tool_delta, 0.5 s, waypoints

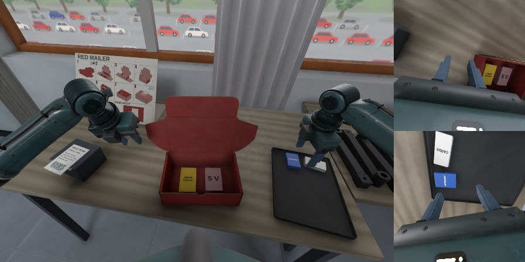R 353 428 378, 5 100 4, 2 4 -100, 71. L -202 378 387, 13 93 35, 99 -13 -2, 36. Base. Head 0 41. Camera 534, 0 66 75, 100 0 0

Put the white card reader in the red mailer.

R574477514492510553500 L500500500 B500500500 E499500
